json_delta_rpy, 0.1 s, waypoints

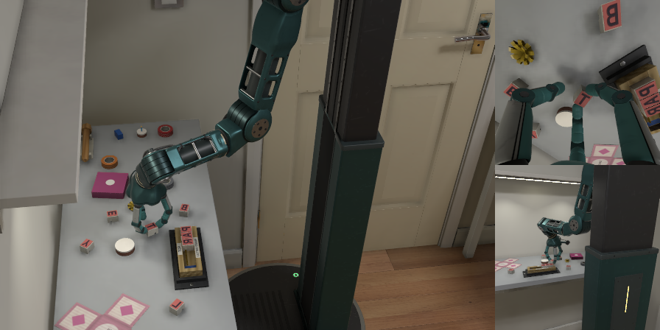R 419 98 40, 0 0 -100, -42 91 0, 36, tips 0 -32 153, 21 12 153, -20 12 152. Base. Camera 422 1397 1258, -15 -77 -62, -99 17 3

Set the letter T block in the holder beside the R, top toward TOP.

{"arm": {"position": {"x": -2.5, "y": 3.8, "z": 34.0}, "rotation": {"roll": 2.0, "pitch": -4.2, "yaw": -9.1}, "grip": 0.15, "thumb": {"thumb_x": 0.0, "thumb_y": -0.5, "thumb_z": 0.0}, "index": {"index_x": -5.7, "index_y": -2.8, "index_z": -2.1}, "middle": {"middle_x": 5.6, "middle_y": -2.8, "middle_z": -2.3}}, "base": {"forward": -0.2, "left": 0.0, "turn_left": 0.0}}
